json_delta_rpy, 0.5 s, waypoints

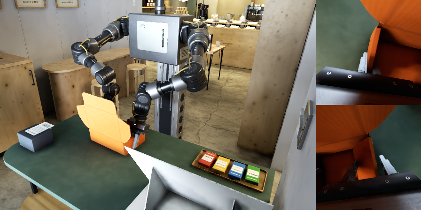R 541 -37 59, 44 3 -90, 0 -100 -3, 64. L 543 177 25, 39 0 -92, -1 -100 0, 8. Base. Camera 1262 775 672, -77 -49 -42, -55 84 2

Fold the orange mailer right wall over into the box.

{"right": {"position": {"x": 1.0, "y": -17.4, "z": -31.1}, "rotation": {"roll": -1.7, "pitch": 0.1, "yaw": -0.5}}, "left": {"position": {"x": 0.3, "y": -1.1, "z": -0.2}, "rotation": {"roll": -0.1, "pitch": -0.2, "yaw": -0.2}, "grip": 0.00}, "base": {"forward": 0.1, "left": 0.0, "turn_left": 0.0}}
